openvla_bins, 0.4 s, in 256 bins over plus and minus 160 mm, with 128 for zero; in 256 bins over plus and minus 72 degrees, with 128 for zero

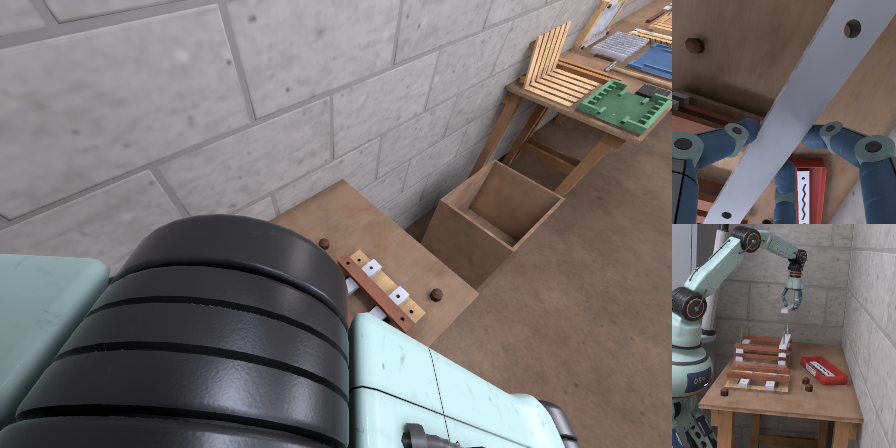R -389 256 353, 0 62 78, -47 -69 55, 35, tips 0 -30 147, 19 13 145, -19 12 145. Base. Head -13 53. Camera 681, 0 -61 -80

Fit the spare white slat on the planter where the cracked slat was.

189 94 155 128 131 133 35 128 128 128 128 128 128 128 128 128 128 128 128 128 128
